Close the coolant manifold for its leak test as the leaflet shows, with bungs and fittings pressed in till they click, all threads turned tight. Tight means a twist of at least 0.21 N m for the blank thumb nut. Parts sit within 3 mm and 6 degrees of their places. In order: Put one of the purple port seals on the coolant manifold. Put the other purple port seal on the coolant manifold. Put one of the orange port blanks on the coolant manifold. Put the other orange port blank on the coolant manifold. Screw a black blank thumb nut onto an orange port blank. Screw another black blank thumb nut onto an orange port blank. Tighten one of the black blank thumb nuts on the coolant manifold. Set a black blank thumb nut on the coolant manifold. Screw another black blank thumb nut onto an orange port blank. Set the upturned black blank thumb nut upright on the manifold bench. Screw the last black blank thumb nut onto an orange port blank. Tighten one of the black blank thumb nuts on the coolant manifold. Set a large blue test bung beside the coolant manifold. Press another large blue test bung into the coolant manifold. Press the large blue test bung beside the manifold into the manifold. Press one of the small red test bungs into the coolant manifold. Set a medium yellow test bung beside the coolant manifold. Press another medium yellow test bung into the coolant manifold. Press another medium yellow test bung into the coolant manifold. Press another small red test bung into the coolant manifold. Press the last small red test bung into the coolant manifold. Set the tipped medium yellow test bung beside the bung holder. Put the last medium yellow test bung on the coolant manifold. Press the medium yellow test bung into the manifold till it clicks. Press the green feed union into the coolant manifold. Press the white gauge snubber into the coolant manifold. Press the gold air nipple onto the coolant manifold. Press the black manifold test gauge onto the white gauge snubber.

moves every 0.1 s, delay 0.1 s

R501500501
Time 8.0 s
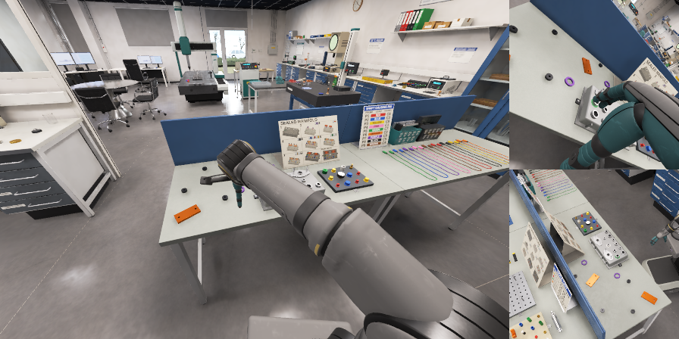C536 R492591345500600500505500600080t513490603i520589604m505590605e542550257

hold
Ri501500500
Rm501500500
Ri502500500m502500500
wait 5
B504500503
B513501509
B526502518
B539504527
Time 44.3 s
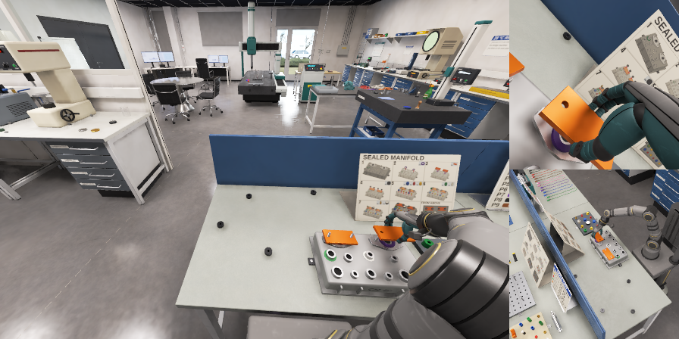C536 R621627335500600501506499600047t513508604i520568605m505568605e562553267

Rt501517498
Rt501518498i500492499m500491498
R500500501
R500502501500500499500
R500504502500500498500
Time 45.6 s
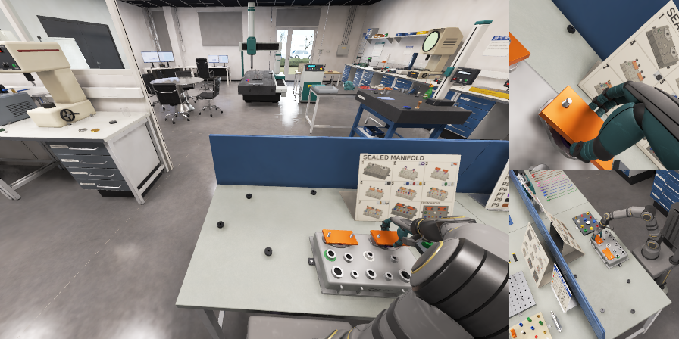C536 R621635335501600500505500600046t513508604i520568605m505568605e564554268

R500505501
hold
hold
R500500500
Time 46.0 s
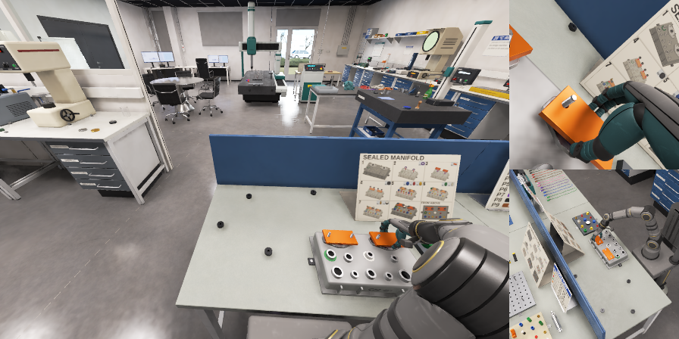C536 R621636335502600501506499600046t513508604i520568605m505568605e565555269

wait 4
R500501501t501520497m500490497
hold
hold
Rt501516498i499493499m500492498
R500501500500499500500t500506500i500497500m500497500
Rt500499500i500501500m500501500
R500499500t500499500m500501500
R500492501t500499500i500502500m500502500
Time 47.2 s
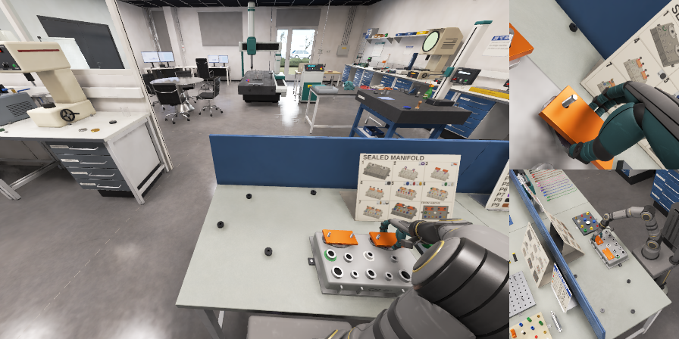C536 R621636335502600500505499600049t513507604i520569605m506569605e565555269

R498483504500501500500t500498500i500502500m500502500
R493471515t500495500i500506500m500505500
R485466529500502500500t500494500i500508500m500507500
R475475547500503501500t500496500i500506500
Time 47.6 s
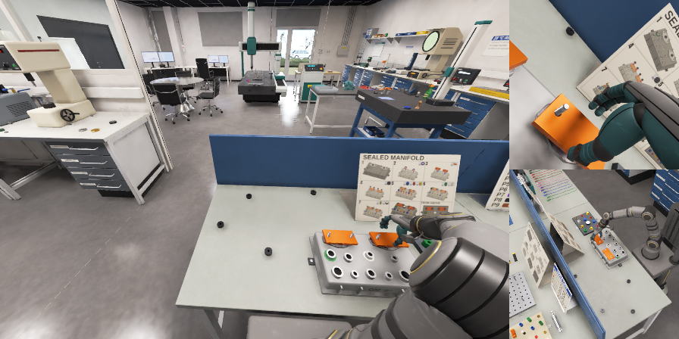C536 R620631337502600500506499600057t513503605i520573605m506573605e563554268

R468490561500504501500
R463504570500504500500
R462512573500505500500
R461517574500505500500
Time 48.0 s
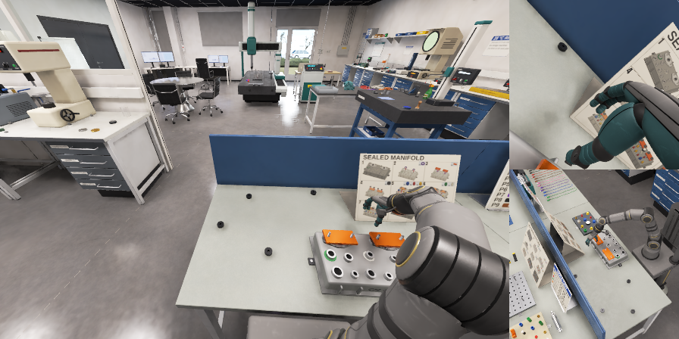C536 R609628359501600500510500599064t512500604i520578605m506577605e562556275

R461520574501505500500
R461524573501504500500t500501500
R462526572501504500500
R462528571501504500500
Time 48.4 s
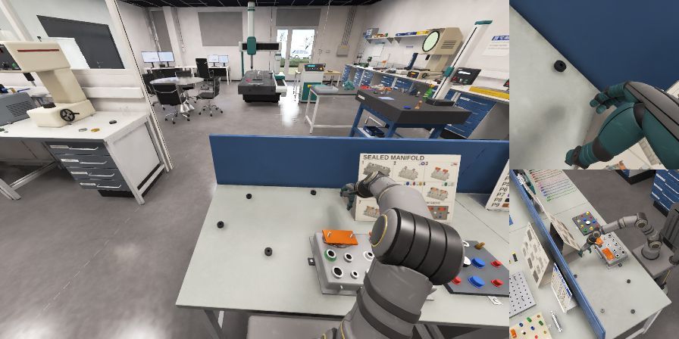C536 R598634379500600499515500599064t512501604i520578605m506577605e562560286

R463529571501505500500
R464529567501505500500
R467528561
R474523549501503500500
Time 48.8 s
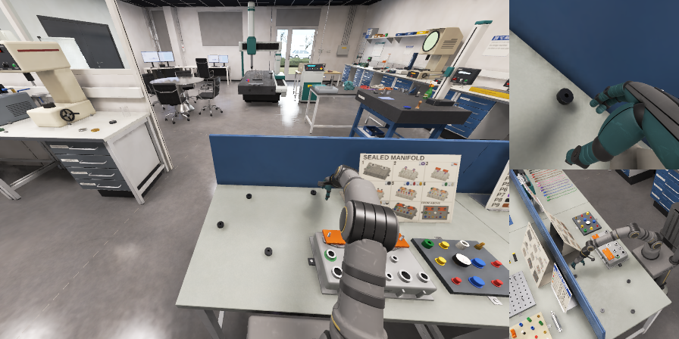C536 R585644403500600499520501598063t512501604i520578605m506577605e558576306

R481517536
R489510521
R495505510
Rm500501500
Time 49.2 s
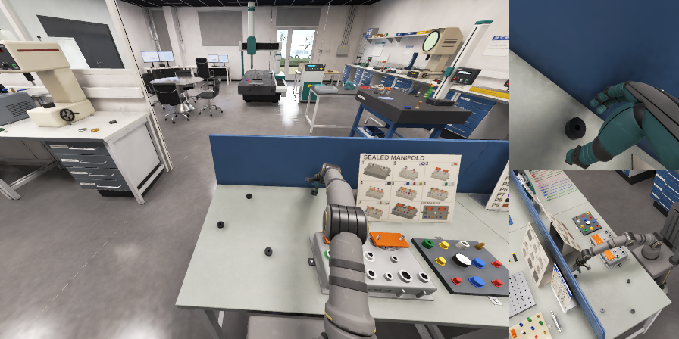C536 R580648412500600500522500598062t512501604i520578605m505575605e556585312

Rm500503500
R500501502499500500500m500504500
hold
Rm501505499
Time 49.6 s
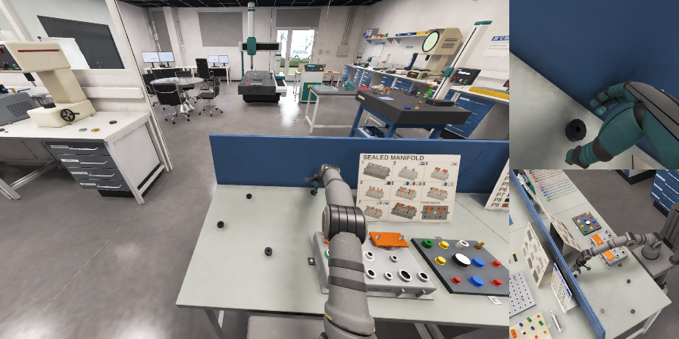C536 R580648413500600501523499597062t512501604i520578605m505575606e555586313

hold
R501505501t500505500i500494500m501496499
R501512502m501495499
R501518502t500505500i500494500m501495500
R501519501t500505500i500494500m500495500
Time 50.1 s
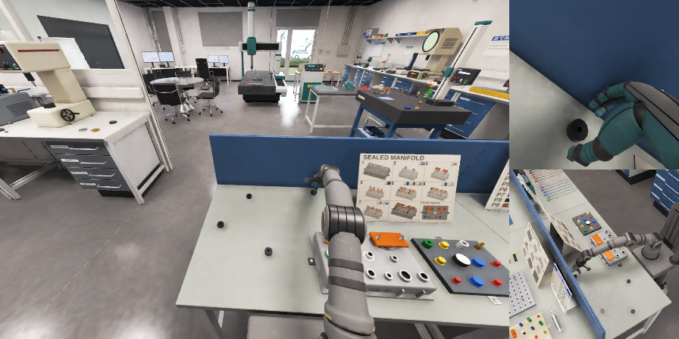C536 R580650413500600501523499597053t513505604i520572605m505569605e555586313

R501516500t500505500i500495500m500495500
R501511500t500505500i500495500m500495500
Rt500505500i500495500m500495500
Rt500504500i500495500m500495500
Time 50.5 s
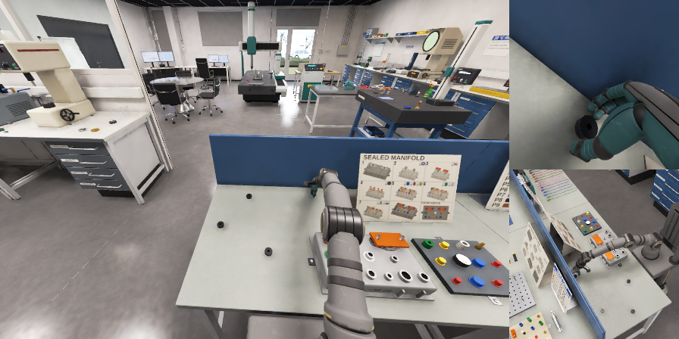C536 R580655413500600500522500598041t513511604i520566605m505563605e556588314

Rt500504500i500495500m500495500
Rt500504500i500495500m500495500
Rt500504500i500495500m500495500
Rt500505500i500496500m500495500
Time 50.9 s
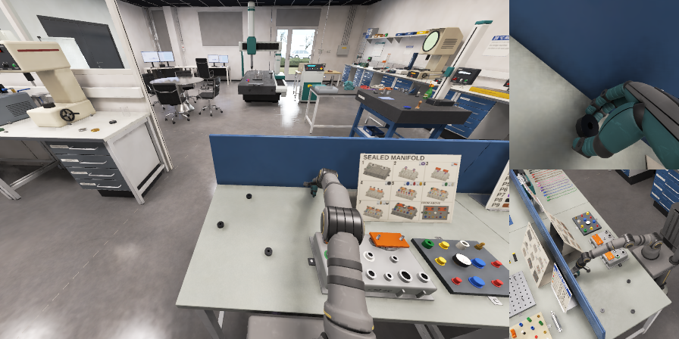C536 R580655413500600500522500598030t513515605i520560605m505557605e556589314

Rt500505500i500495500m500495500
Rt500502500i500496500m501500500
Rt500499500i500495500
Rt500503499i499500500m500498499
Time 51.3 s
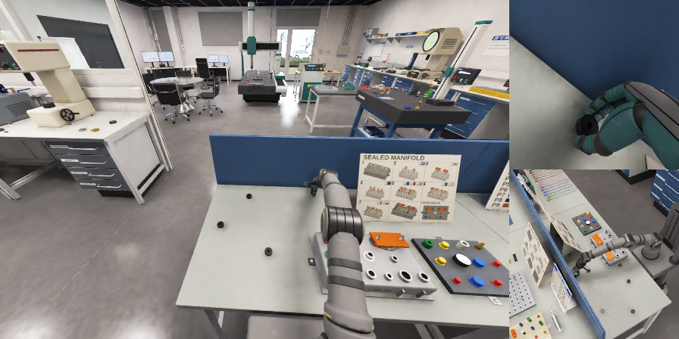C536 R580655413500600500522500598025t513517605i520555605m506555606e556589314

Rt501516496i499495498m499492497
Rt502527492i498490496m499487495
Rt503530489i498486495m499485493
hold
